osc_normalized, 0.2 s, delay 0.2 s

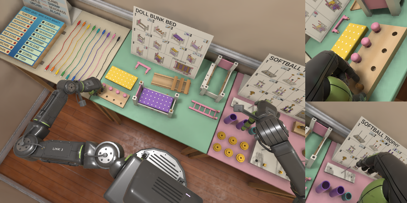R 476 -129 1091, 0 0 -100, 100 0 0, 96, tips 15 -12 123, 21 106 124, 4 106 125, -13 107 122, -28 104 102. L 239 544 796, -1 0 -100, -95 31 1, 11, tips 15 -28 124, 15 -66 125, 6 -44 74, -10 -40 66, -22 -39 60. Base. Camera 108 64 1829, 24 19 -95, 59 -80 -1

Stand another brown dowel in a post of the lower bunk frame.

[0.000, 0.000, 0.000, 0.000, 0.000, 0.000, -1.00, 0.000, 0.000, 0.000, 0.000, 0.000, 0.000, 0.000, 0.000, 0.000, 0.000, 0.000, 0.000, 0.000, 0.000, 0.000, 0.000, 0.000, 0.000, 0.000, 0.000, 0.000, 0.94, 0.000, 0.000, 0.000, 0.000, 0.000, 0.000, 0.000, 0.000, 0.000, 0.000, 0.000, 0.000, 0.000, 0.000, 0.000, 0.000, 0.000, 0.000]
